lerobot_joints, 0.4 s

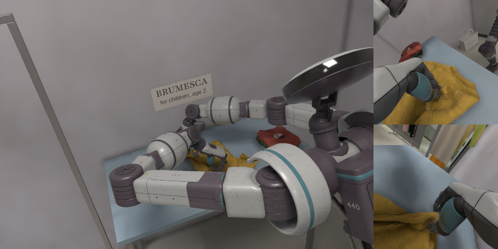R joints 106 2 -87 44 110 -57 -56, 873 202 29, 0 2 -100, 5 100 2, 46, tips 22 25 153, 30 91 155, 6 91 154. L joints 109 49 -96 105 111 -55 -57, 630 106 40, -1 1 -100, 20 98 1, 0, tips 21 -47 154, 29 -63 155, 6 -61 154. Torso joints 420. Base. Camera -385 609 1030, 80 -30 -53, -42 -90 -13
{"right_j1.pos": 105.6, "right_j2.pos": 1.7, "right_j3.pos": -87.2, "right_j4.pos": 44.0, "right_j5.pos": 110.4, "right_j6.pos": -57.0, "right_j7.pos": -55.6, "right_grip.pos": 38, "right_thumb_x.pos": 21.6, "right_thumb_y.pos": 24.9, "right_thumb_z.pos": 153.2, "right_index_x.pos": 29.7, "right_index_y.pos": 90.5, "right_index_z.pos": 154.9, "right_middle_x.pos": 6.0, "right_middle_y.pos": 91.2, "right_middle_z.pos": 154.5, "left_j1.pos": 108.7, "left_j2.pos": 49.5, "left_j3.pos": -96.4, "left_j4.pos": 104.5, "left_j5.pos": 111.2, "left_j6.pos": -55.4, "left_j7.pos": -57.4, "left_grip.pos": 0, "left_thumb_x.pos": 20.6, "left_thumb_y.pos": -46.7, "left_thumb_z.pos": 154.3, "left_index_x.pos": 29.2, "left_index_y.pos": -63.2, "left_index_z.pos": 155.0, "left_middle_x.pos": 6.1, "left_middle_y.pos": -60.8, "left_middle_z.pos": 153.5, "t1.pos": 420.2, "forward.pos": 0.0, "left.pos": 0.0, "turn_left.pos": 0.0}

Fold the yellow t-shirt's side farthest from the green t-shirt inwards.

{"right_j1.pos": 105.6, "right_j2.pos": -0.8, "right_j3.pos": -87.1, "right_j4.pos": 41.1, "right_j5.pos": 110.3, "right_j6.pos": -57.0, "right_j7.pos": -56.1, "right_grip.pos": 38, "right_thumb_x.pos": 21.7, "right_thumb_y.pos": 24.7, "right_thumb_z.pos": 153.3, "right_index_x.pos": 29.7, "right_index_y.pos": 91.4, "right_index_z.pos": 154.1, "right_middle_x.pos": 6.0, "right_middle_y.pos": 91.0, "right_middle_z.pos": 154.4, "left_j1.pos": 108.8, "left_j2.pos": 49.5, "left_j3.pos": -96.4, "left_j4.pos": 104.6, "left_j5.pos": 111.2, "left_j6.pos": -55.3, "left_j7.pos": -57.4, "left_grip.pos": 0, "left_thumb_x.pos": 25.4, "left_thumb_y.pos": -84.0, "left_thumb_z.pos": 138.4, "left_index_x.pos": 28.6, "left_index_y.pos": -38.6, "left_index_z.pos": 144.3, "left_middle_x.pos": 6.8, "left_middle_y.pos": -52.4, "left_middle_z.pos": 148.9, "t1.pos": 420.0, "forward.pos": -0.1, "left.pos": 0.0, "turn_left.pos": 0.0}
